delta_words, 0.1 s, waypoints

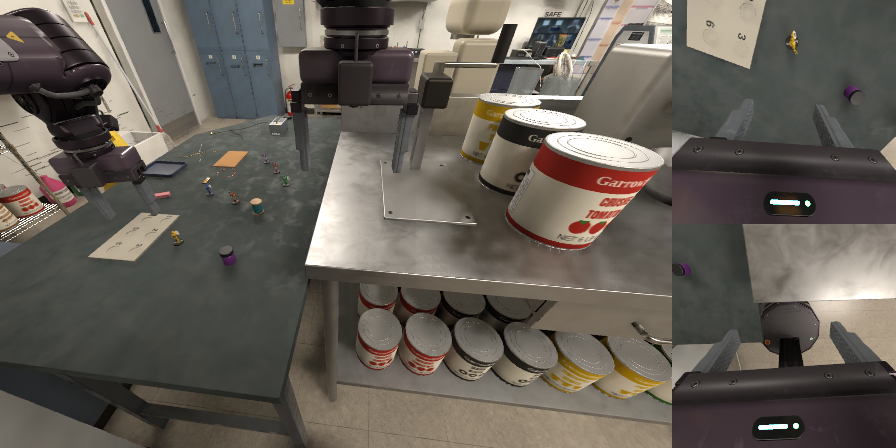R 20 139 303, 0 100 0, 100 0 -5, 110. L -407 287 392, 1 100 -1, 99 0 16, 73. Base. Camera 440, 0 63 77, 100 0 0

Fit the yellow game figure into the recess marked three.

R near 1 tipaway 0 L down 88 away 66 ccw 16 close 23 B500500500
